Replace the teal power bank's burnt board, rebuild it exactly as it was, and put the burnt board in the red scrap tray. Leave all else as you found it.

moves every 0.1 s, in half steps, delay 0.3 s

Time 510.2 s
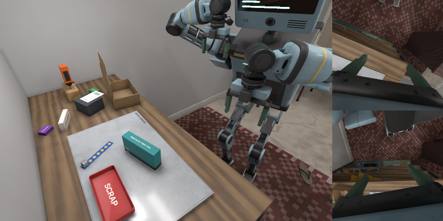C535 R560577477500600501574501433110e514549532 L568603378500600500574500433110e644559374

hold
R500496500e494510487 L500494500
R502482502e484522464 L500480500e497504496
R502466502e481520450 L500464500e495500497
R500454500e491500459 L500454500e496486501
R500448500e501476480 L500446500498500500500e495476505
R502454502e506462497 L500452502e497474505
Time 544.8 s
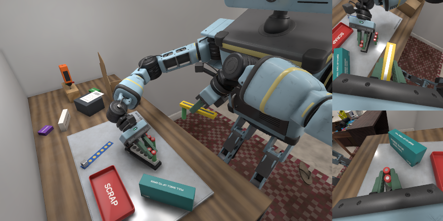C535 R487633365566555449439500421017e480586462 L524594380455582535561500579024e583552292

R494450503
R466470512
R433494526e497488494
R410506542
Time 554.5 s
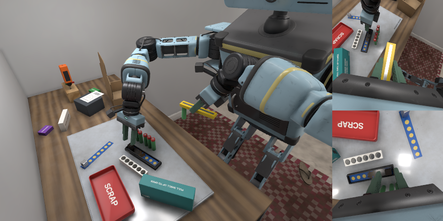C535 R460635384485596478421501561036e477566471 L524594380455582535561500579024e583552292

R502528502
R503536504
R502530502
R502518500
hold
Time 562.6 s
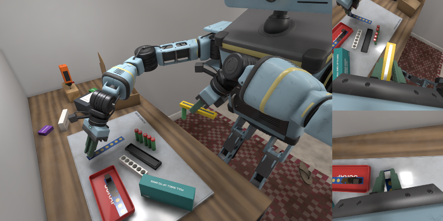C535 R426634369461587469438500579017e477570455 L524594380455582535561500579024e583552292

R571504534500578498500
R571504534500578500500e502504467
R573504534502578498500e505504459
R573504534502576498500
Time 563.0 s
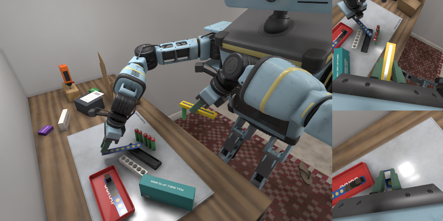C535 R440635375451587492485501599017e477571454 L524594380455582535561500579024e583552292

R570502530500572498500
R557506525502558498500
R540502517502540498500
R522502510500522500500
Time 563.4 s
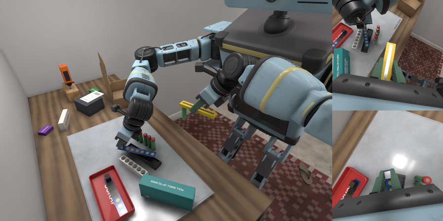C535 R455635383454587519539501592017e478573447 L524594380455582535561500579024e583552292

R509500503500508500500
hold
hold
hold
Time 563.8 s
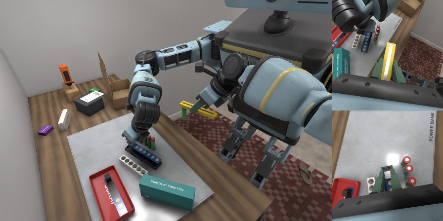C535 R462635386460586531561500579017e479575445 L524594380455582535561500579024e583552292

R498504500488500502500
R494506503478500504500
R493508505472500505500
R493508505471500507500
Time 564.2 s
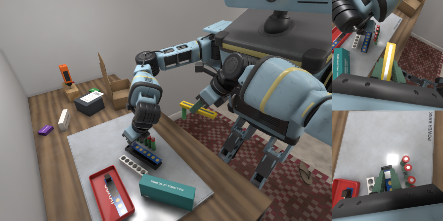C535 R462635386460587530561501579017e479575446 L524594380455582535561500579024e583552292

R494508503473500507500
R494506503476500504500
R496510501486500502500
R498512500
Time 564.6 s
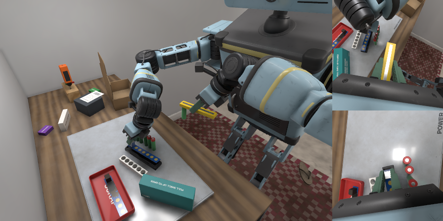C535 R461637387456589512561519577017e478577457 L524594380455582535561500579024e583552292

R496510503
R495504505502500502500
R497502505505500507500
R500500500508500511500
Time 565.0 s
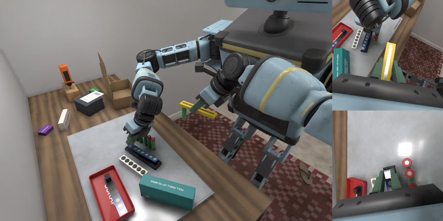C535 R460639387455589505561527575017e478578460 L524594380455582535561500579024e583552292

R504500501508500509500
R505498505507502503500e499492492
R502502502513500492500
R497504496523500482500
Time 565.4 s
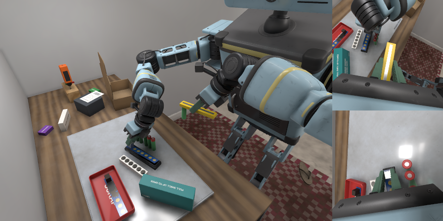C535 R459640387450586508559527576017e478578458 L524594380455582535561500579024e583552292

R495506495528500477500
R497508494527500479500
R499508496518500487500
R500506498
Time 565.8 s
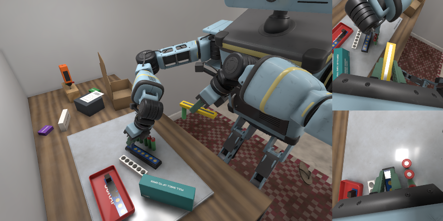C535 R459640388457588519561513578017e478577451 L524594380455582535561500579024e583552292

hold
hold
hold
R500504500498500500518
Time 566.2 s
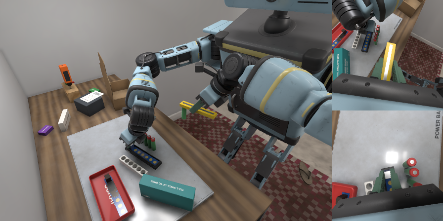C535 R459641387464589529562499579017e479577446 L524594380455582535561500579024e583552292

hold
hold
R500500500500500500500
R500482500
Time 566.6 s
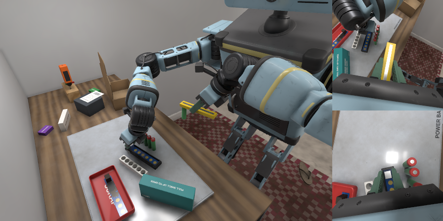C535 R459642387464589528561499579035e479578447 L524594380455582535561500579024e583552292

R500450500
R505448483493500493508
R515484449482500479500
R522518419473500464500
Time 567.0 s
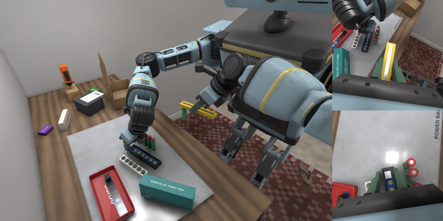C535 R459637387464589528561499579035e479575447 L524594380455582535561500579024e583552292

R527530400466500457500
R527526408467500461500
R521518431475500472500
R511510458483500483500
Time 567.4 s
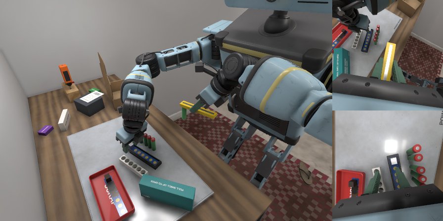C535 R463638372486598511561500579043e480578441 L524594380455582535561500579024e583552292

R505504481
R501502496498500498500
hold
hold
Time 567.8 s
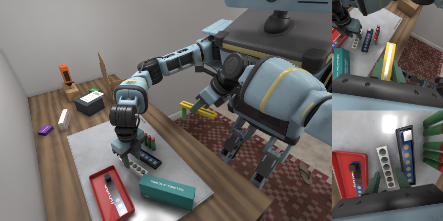C535 R466640361500600498562501579043e482581437 L524594380455582535561500579024e583552292

hold
R500512502
R498522502502500500500
R498526502
R498522500
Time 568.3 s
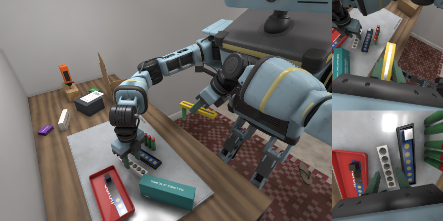C535 R466641361501600498562501579043e482582437 L524594380455582535561500579024e583552292

R498514502
hold
R500500500
R500500500500500500479
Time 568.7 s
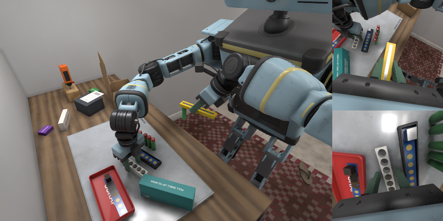C535 R466646362501600499562500579043e483584437 L524594380455582535561500579024e583552292

hold
hold
hold
hold
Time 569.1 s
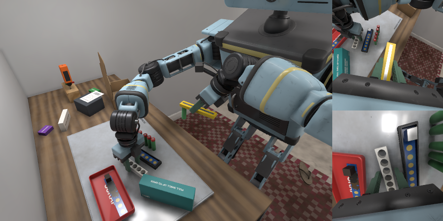C535 R466646362501600499562500579027e483584437 L524594380455582535561500579024e583552292

R500500500500500500494
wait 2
R500486500
R500472500
R500464500
R502464502e492476503
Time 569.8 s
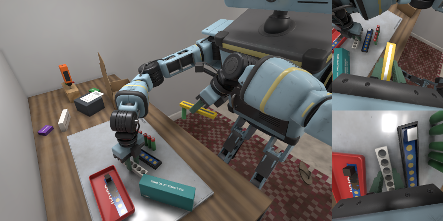C535 R466645362501600499562500579026e483583437 L524594380455582535561500579024e583552292

R512464510
R522468523
R535486541
R545504551
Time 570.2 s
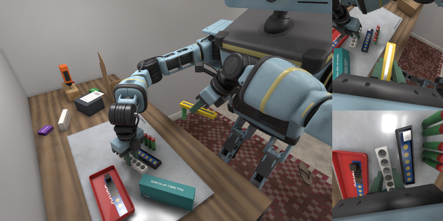C535 R467637363501600499562501579026e481579439 L524594380455582535561500579024e583552292

R540512546
R528508532
R515504514
R505502503
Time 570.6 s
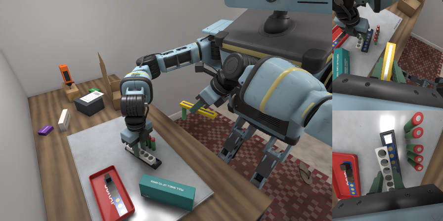C535 R475636372500600499562501579026e479580449 L524594380455582535561500579024e583552292

hold
hold
hold
R500504500489500508500
R498508500476498516500
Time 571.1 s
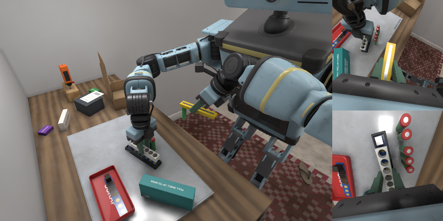C535 R477637374501600499562500579026e479580451 L524594380455582535561500579024e583552292

R498510502473498519500
R498506502475500519500
R496506503486500511500
R494508503
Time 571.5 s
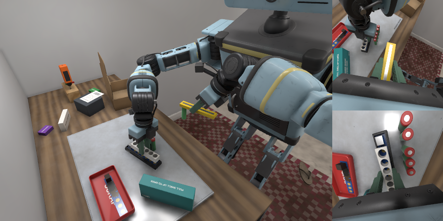C535 R477638374491599486560516578026e479582458 L524594380455582535561500579024e583552292

R496512503
R498514502500500500500
R501508504
R503502506502500500500
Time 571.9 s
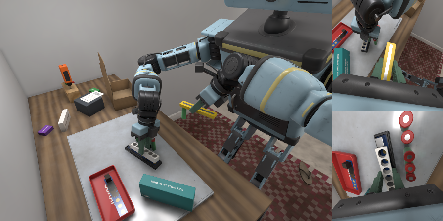C535 R476640374487597480559524577026e479584462 L524594380455582535561500579024e583552292

R503500504511500492500
R500504500520500484500
R499506494525500481500
R501508494525500481500
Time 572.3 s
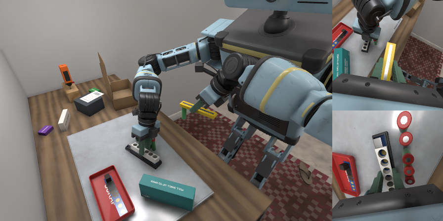C535 R476641375489598483560521578026e479584461 L524594380455582535561500579024e583552292

R503506495516500489500
R502504498
hold
hold
